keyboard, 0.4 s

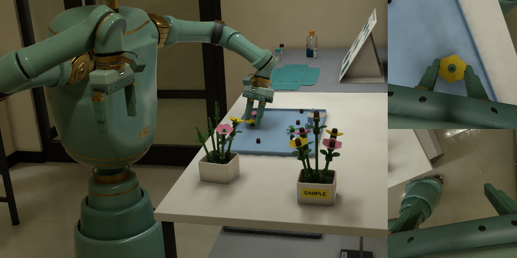R -202 374 1185, 0 100 0, -42 0 -91, 110. L 160 626 1853, -27 94 -21, -59 1 81, 44. Base. Camera 1457, -3 33 94, 100 8 0

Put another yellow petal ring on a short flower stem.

L> a17 r39 s30 q2 l1 x10
